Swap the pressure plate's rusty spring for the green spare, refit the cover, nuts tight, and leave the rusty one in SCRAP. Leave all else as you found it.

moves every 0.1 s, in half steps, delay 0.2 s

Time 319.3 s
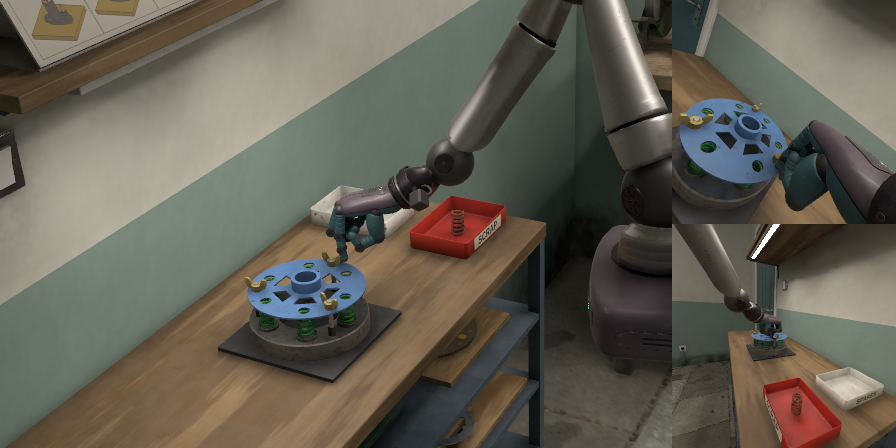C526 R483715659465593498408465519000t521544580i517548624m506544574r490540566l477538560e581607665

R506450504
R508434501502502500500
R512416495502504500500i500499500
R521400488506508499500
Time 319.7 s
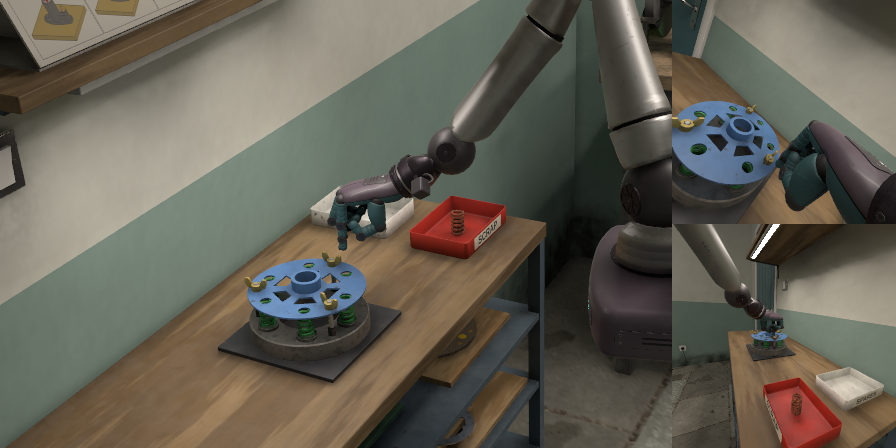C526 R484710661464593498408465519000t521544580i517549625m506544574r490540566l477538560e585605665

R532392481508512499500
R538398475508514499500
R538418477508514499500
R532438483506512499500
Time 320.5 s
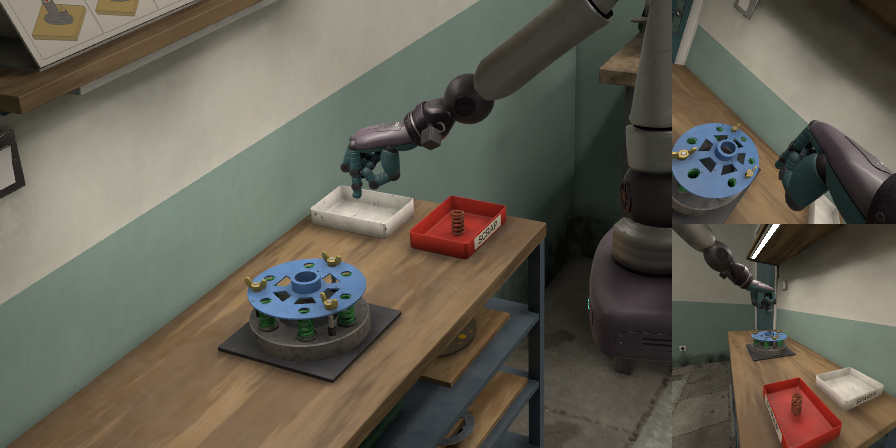C526 R492685656466594508410465526000t521544580i517547624m506544574r490540566l477538560e601592632

R510484495502504498500e519500488
Re515500493
hold
R504496498
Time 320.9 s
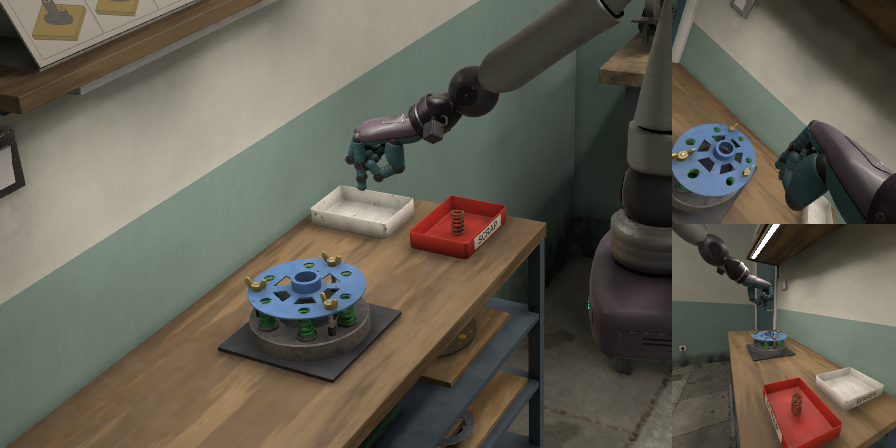C526 R493682655467594511411465528000t521544580i517547624m506544574r490540566l477538560e605592626

hold
hold
hold
hold
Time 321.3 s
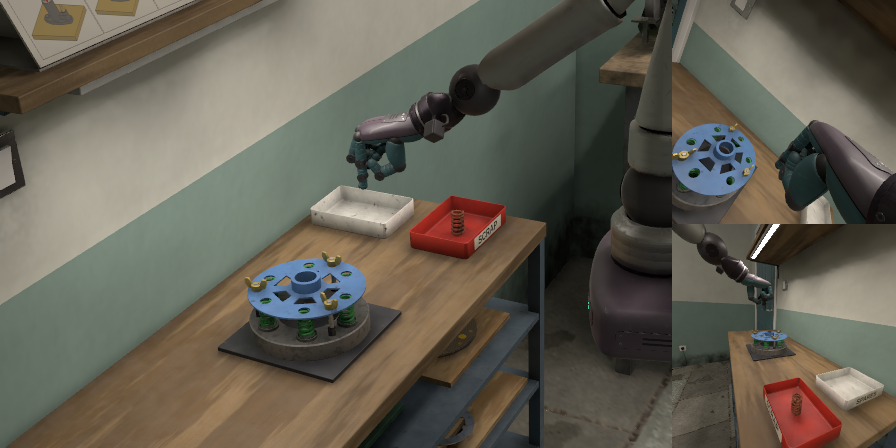C526 R494682655467594511411465528000t521544580i517547624m506544574r490540566l477538560e606592625

hold
Rt500500508i499509503m500500504r500500501
Rt498492529i498526505m499505523r500498513l501498505
Rt496468542i501545502m498528543r499511539l501501526
Rt495450533i502546498m498552543r498547553l497525546
Rt496453515i504530497m499551526r498564540l493555539
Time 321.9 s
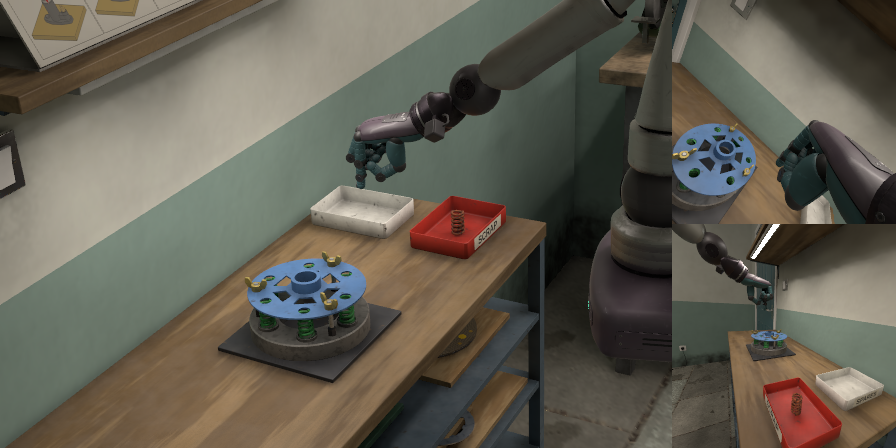C526 R494682655467594511411465528000t520544591i516556627m506543582r490539569l478538561e606592625

Rt499473501i504520495m500532508r499548516l494560516
Rt500489498m500517500r500525500l498537498
Rr500511498l501515495
Rl500508496
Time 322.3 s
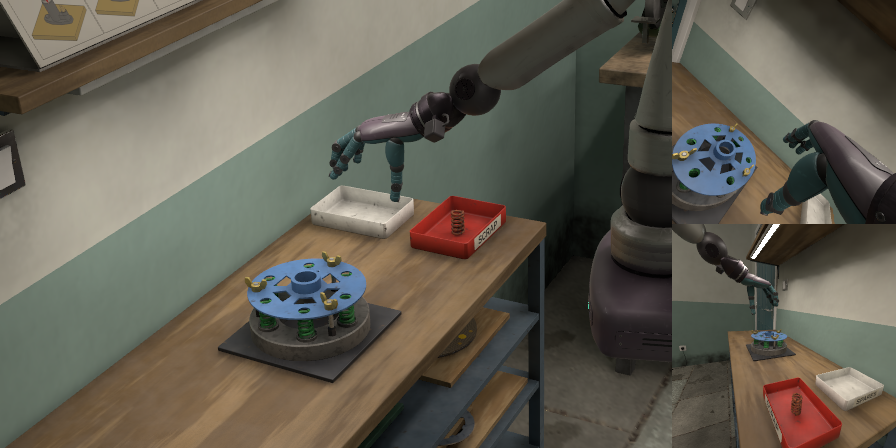C526 R494682655467594511411465528095t515490624i520601626m504600626r488598623l472593608e606592626

Rr500503499l500506497
hold
hold
Rt500499500
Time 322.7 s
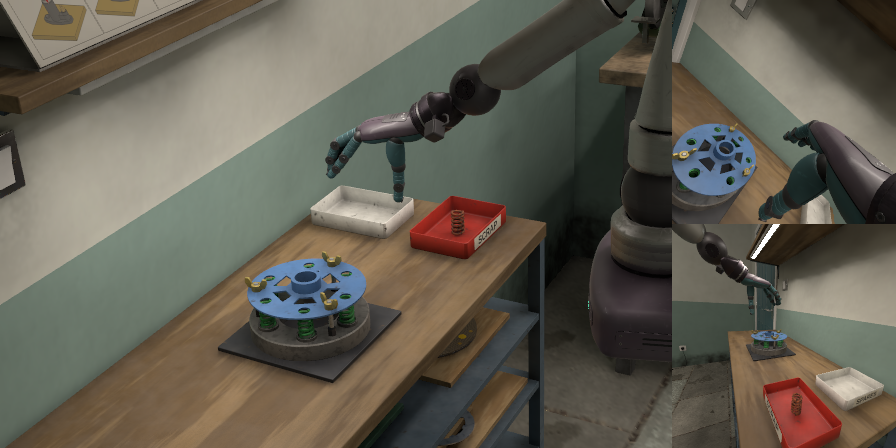C526 R494682655467594511411465528096t515488623i521601626m504606625r488607622l472604603e606592626

hold
hold
hold
hold
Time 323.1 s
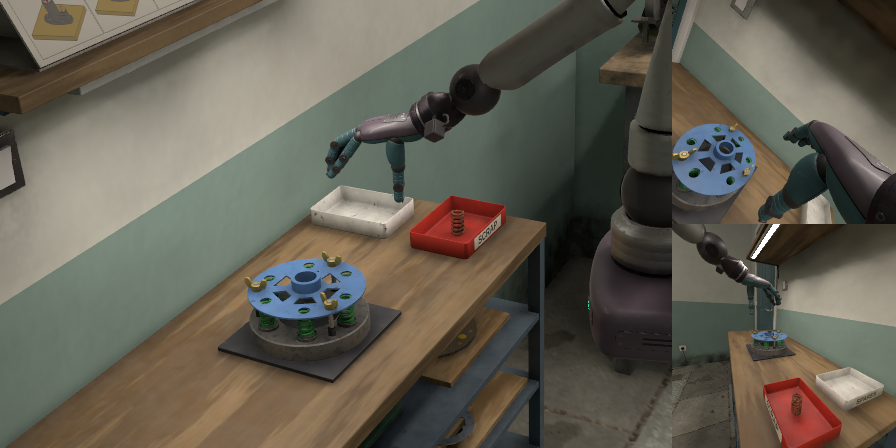C526 R494682655467594511411465528096t515487623i521601626m504606625r488607621l472604602e606592625

hold
hold
hold
hold
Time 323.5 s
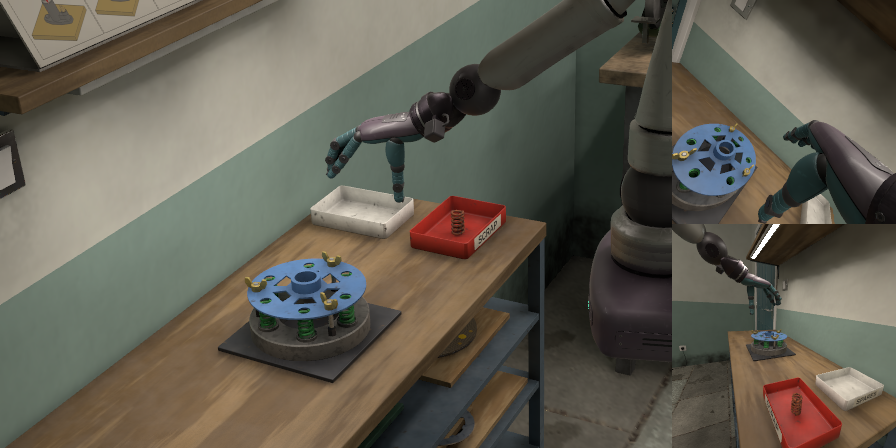C526 R494682655467594511411465528096t515487623i521601626m504606625r488607621l472604602e606592625

done
